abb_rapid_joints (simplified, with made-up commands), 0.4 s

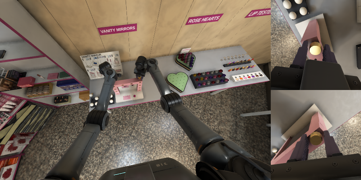R joints 45 -4 -5 44 -53 -89 -89, 623 -123 302, 0 0 -100, -52 -86 0, 39. L joints 41 -11 -13 49 44 -91 33, 623 127 302, 0 -1 -100, 86 -51 1, 39. Torso joints 781. Base. Head -10 68. Camera 216 -10 1029, 37 -7 -93, -17 -98 0
T_ROB_R: MoveAbsJ [45.1,-3.8,-5.3,44.2,-53.2,-88.6,-89.4], v10, fine, tool0;
T_ROB_R: g_MoveTo 38.5;
T_ROB_L: MoveAbsJ [41.1,-10.9,-13.1,48.9,43.8,-91.2,32.6], v10, fine, tool0;
T_ROB_L: g_MoveTo 38.8;
Set_torso [780.7];
Set_base [0.0,0.0,0.0];
Set_head [-10.0,68.1];

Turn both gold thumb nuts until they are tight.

T_ROB_R: MoveAbsJ [45.3,-3.7,-5.0,43.8,-54.2,-88.4,-90.6], v10, fine, tool0;
T_ROB_R: g_MoveTo 0.0;
T_ROB_L: MoveAbsJ [41.4,-11.0,-13.1,48.3,44.7,-90.9,33.9], v10, fine, tool0;
T_ROB_L: g_MoveTo 0.0;
Set_head [-9.9,68.0];
